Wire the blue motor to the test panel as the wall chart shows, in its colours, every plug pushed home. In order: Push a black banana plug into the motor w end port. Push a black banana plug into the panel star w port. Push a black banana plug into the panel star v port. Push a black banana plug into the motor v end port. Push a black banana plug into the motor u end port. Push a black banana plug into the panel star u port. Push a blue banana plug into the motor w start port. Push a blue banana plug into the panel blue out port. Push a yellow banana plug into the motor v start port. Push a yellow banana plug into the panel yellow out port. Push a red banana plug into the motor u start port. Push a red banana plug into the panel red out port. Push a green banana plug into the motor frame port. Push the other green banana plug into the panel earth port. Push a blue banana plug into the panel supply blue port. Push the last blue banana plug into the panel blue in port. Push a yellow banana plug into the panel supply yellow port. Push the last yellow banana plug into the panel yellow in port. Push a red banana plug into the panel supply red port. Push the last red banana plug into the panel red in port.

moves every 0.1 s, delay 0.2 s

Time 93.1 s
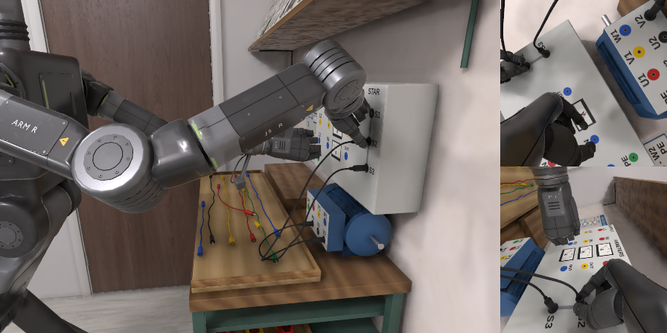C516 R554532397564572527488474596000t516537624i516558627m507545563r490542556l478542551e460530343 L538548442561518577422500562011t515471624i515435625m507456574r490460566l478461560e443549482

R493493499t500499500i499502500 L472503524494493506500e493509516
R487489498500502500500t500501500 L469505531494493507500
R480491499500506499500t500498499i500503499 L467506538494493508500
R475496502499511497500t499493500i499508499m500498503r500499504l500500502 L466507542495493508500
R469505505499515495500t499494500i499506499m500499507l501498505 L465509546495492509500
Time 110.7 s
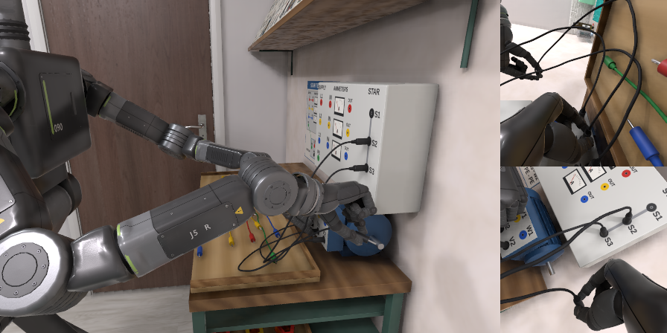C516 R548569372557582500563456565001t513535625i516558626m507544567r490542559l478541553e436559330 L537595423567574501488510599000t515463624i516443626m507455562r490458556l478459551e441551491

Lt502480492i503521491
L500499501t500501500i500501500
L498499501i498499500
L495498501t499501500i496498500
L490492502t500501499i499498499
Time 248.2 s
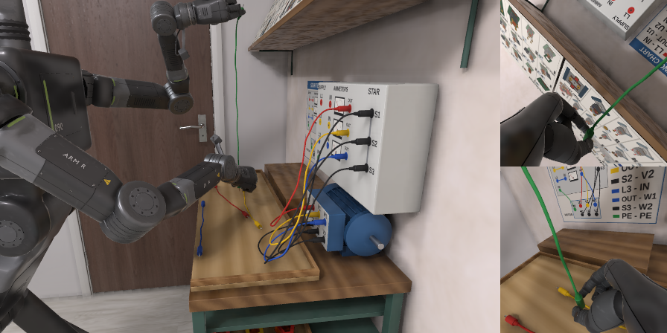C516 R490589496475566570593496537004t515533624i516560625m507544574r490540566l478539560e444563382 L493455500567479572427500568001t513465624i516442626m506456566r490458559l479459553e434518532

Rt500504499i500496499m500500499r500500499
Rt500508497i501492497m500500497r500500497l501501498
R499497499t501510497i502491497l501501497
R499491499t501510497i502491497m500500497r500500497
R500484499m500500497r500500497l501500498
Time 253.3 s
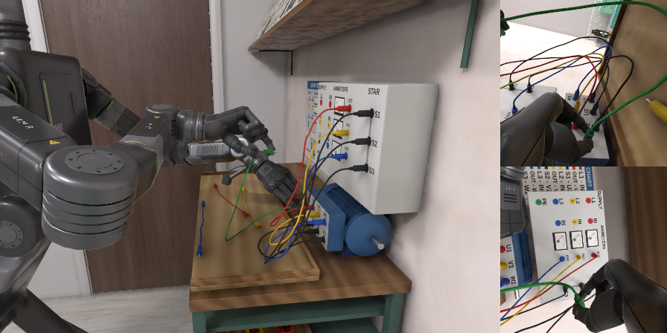C516 R509539405576550459564452561002t515534624i516557625m507545563r490542556l478542551e454535332 L530586443567573488489526596001t513465624i516442626m507455563r490457556l478458551e427562506

hold
hold
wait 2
R499499501t500511497i502490497r500501500 L499499501
hold
L499499501
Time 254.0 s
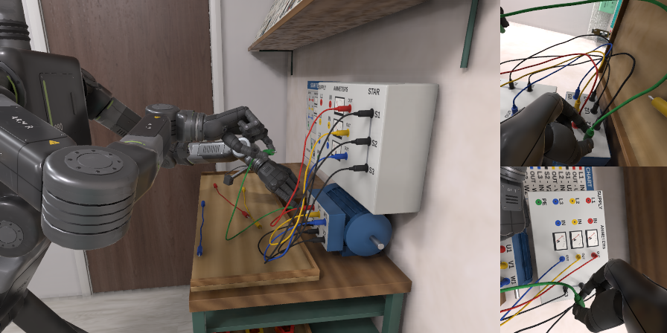C516 R509539405576550459564452561002t515534624i516557625m507545563r490542556l478542551e454535332 L530587444567573488489526596001t514465624i516442626m507455566r490458558l478459553e427562506

hold
hold
hold
hold
L500499500500499500500
hold
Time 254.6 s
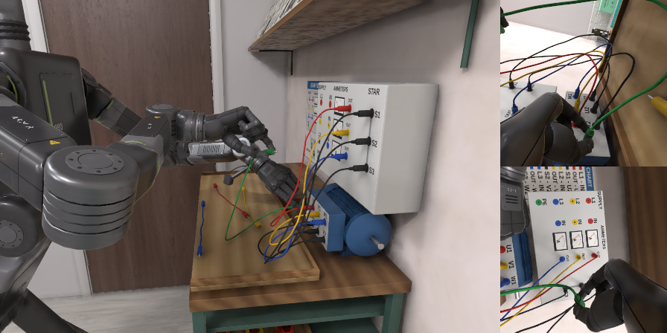C516 R509539405576550459564452561001t514535624i517558625m507545563r490543556l478542551e454535332 L530587444567573488489526596001t514465624i516442626m507455566r490458558l478459553e427562506

L502499500500499500500
Rt502511496 L503498500500498500500
L505498500
L505499501
L505499501
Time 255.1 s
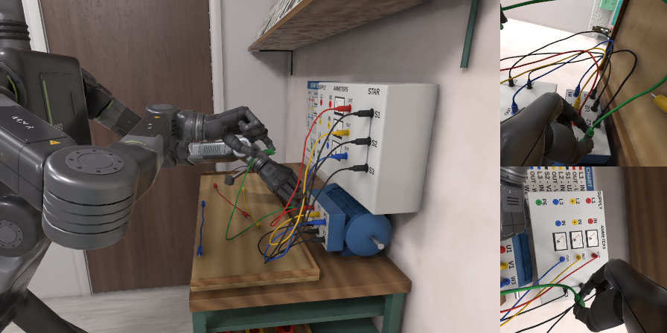C516 R509539405576550459564452561001t515535624i517558625m507545563r490543556l478542551e454535332 L532587444568573490486526596001t514465624i516442626m507455566r490458558l478459553e428561505

L505499501
L504499501
L503499501t500492498i501507498r500500501
Rt502510497i501489496 Lt499491498i501508498m500500499r500499500
L502499501t499490497i501510497m500500498r500499499l500499499
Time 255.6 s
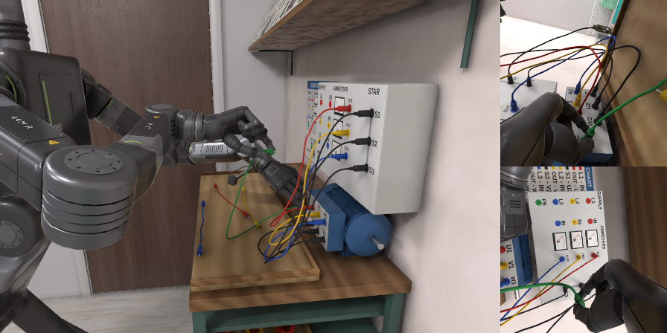C516 R509539405576550459564452561001t515535624i517558625m507545563r490543556l478542551e454535332 L534587444567573490486526596001t515465624i517442625m507455566r490458559l478459553e430560504

Lt500489497i501511497r500499498
Lt500488496i501512496m500500498
Lt500487496r500500498l500500499
hold
Lt500488496
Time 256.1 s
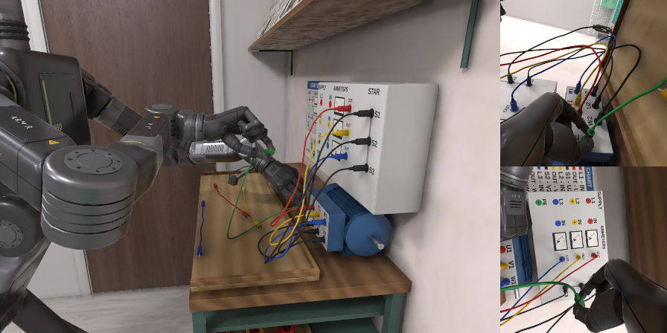C516 R509539405576550459564452561001t515535624i516558625m507545563r490543556l478542551e454535332 L534587444567573490486526596001t514465624i516443626m507455564r490457556l478459552e430560503

Lm500500499
Lt500491497i502509497
L500499501t500497499i501503499m499500500
L498499501t500501500i500499500m500500501
L496500501500501499500t500501500i499499500
L494502501500501498500t500502500i499498500
Lt500502500i499498500
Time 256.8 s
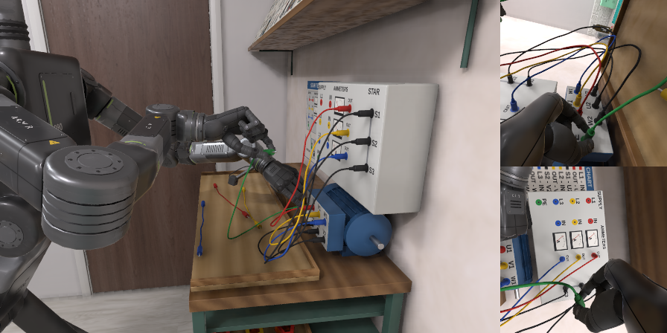C516 R509539405576550459564452561001t515535624i516558625m507545563r490543556l478542551e454535332 L534587444568573490487526596003t514466624i516441626m507455564r490457556l478459551e430561504

Lt500504500i499496499
Lt500502500i500497499
L499499500t502496500i501505500m499501510r500502510l501502508
Lt502494500i501504500
Li500506500
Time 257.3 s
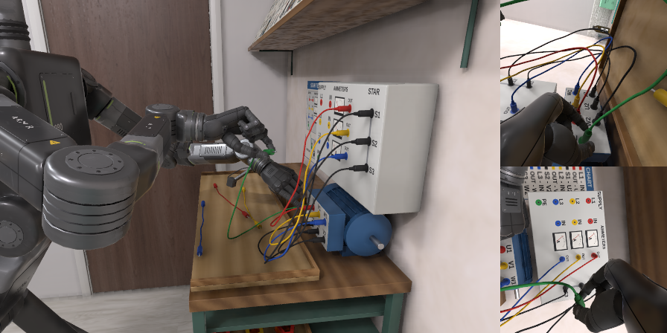C516 R509539405576550459564452561001t515535624i516558625m507545563r490543556l478542551e454535332 L533588444569572489488526596006t514469624i516438626m507456566r490458558l478460553e428561504

Li500501499
Lt501487495i502516494m500500499r500500499
Lt503473488i505529486m500500497r500500497l500500497
Lt505463481i508537479l501500497
L502498501m500500497r500500497
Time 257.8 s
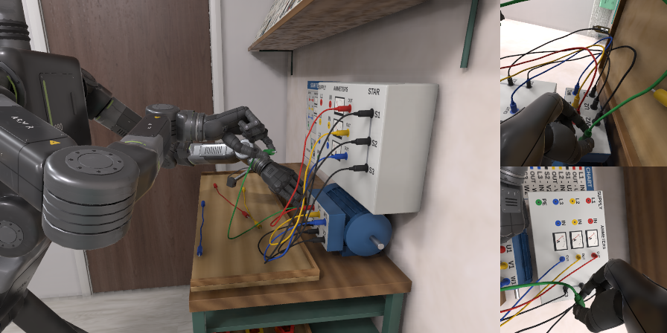C516 R509539405576550459564452560001t515535624i516558625m507545563r490543556l478542551e454535332 L533588444569572489488526596000t515464624i516442625m506456572r490459564l479461558e428561504

L505498503t505465481m500500497r500500497l501499498
L508497505m500500497l500500498
L510497507m500500497r500500497l500500498
L512498508m500500497l500500498
L513498508t504466482m500500497r500499497l500499498
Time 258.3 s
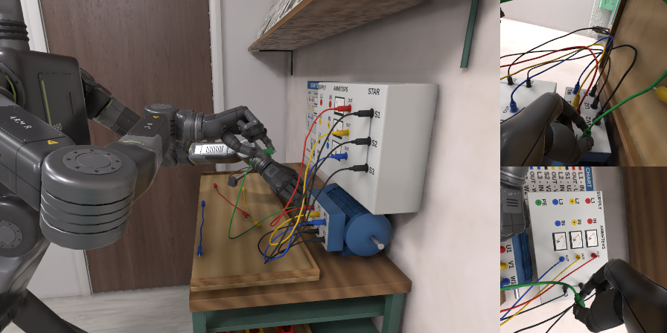C516 R508539405576550459564452560001t515535624i516558625m507545563r490543556l478542551e454535332 L534588444568572489488526596000t516462623i516442625m506456568r490460560l479460554e430560503

L511498507
L509498506m500500497r500499498l500499498
R501500502 L505499503
L500499500
L500499500500499499500t504466482m500499499r499499499l500499499
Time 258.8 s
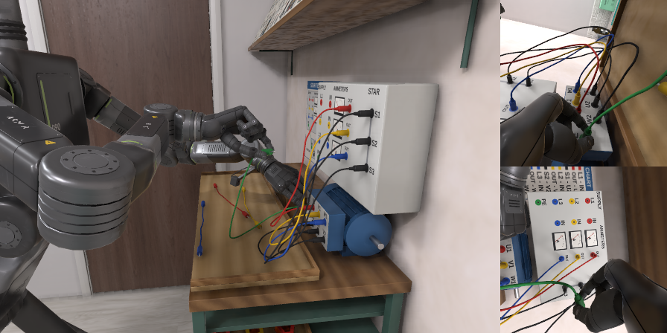C516 R508539405576550459564452560001t515535624i516558625m507545563r490543556l478542551e454535332 L535587445568572489489526596000t516462623i517442625m506456563r490459557l478459551e431560503

hold
hold
hold
hold
Lt502482493i503520492
